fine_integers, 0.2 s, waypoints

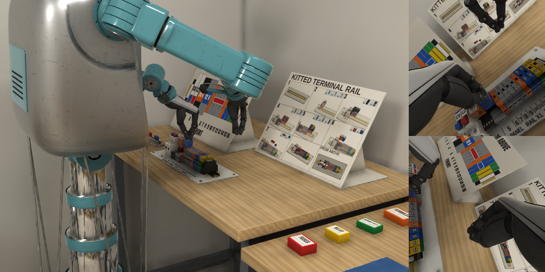R 468 -26 947, 0 0 -100, 76 65 0, 0, tips 12 41 123, 22 48 125, 4 50 126. L 371 111 910, 0 -5 -100, -100 3 0, 0, tips 17 -46 123, 23 -52 126, 4 -47 123. Base. Camera -445 -1428 1402, 48 84 -27, 87 -50 0
46780,-2595,94691,13215,28495,38,0,1227,4149,12296,2216,4763,12472,351,5013,12552,37064,11133,90958,21684,-22285,499,0,1652,-4573,12263,2310,-5165,12594,417,-4703,12315,0,0,0

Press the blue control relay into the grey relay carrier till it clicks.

46863,-2556,94630,13219,28503,21,0,1328,4285,12201,2252,4998,12554,371,4975,12467,36847,11495,89511,21603,-22355,263,23,1720,-6172,11557,1971,-3649,11917,467,-4423,12209,1,1,0
